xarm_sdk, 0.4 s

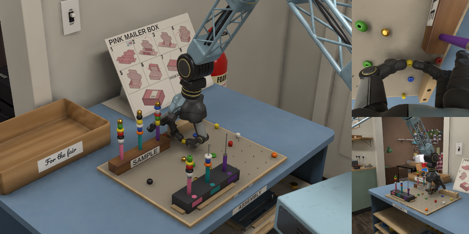R 799 86 29, 12 5 -99, 91 39 13, 12, tips 0 -20 158, 30 116 165, 0 14 160, -30 113 166. Camera -453 796 919, 77 -42 -49, -47 -88 1
arm.set_servo_cartesian([799.1, 86.0, 29.4, 172.6, 0.1, 113.2])
arm.set_gripper_position(65)
arm.move_thumb(0.0, -20.4, 157.8)
arm.move_index(30.3, 115.5, 164.7)
arm.move_middle(0.0, 14.5, 159.8)
arm.move_ring(-30.3, 112.8, 166.3)

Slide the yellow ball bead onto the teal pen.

arm.set_servo_cartesian([799.0, 86.1, 40.3, 172.7, 0.1, 113.3])
arm.set_gripper_position(0)
arm.move_thumb(0.0, -18.2, 157.0)
arm.move_index(30.3, 113.3, 166.4)
arm.move_middle(0.0, 11.2, 158.4)
arm.move_ring(-30.3, 110.8, 167.3)
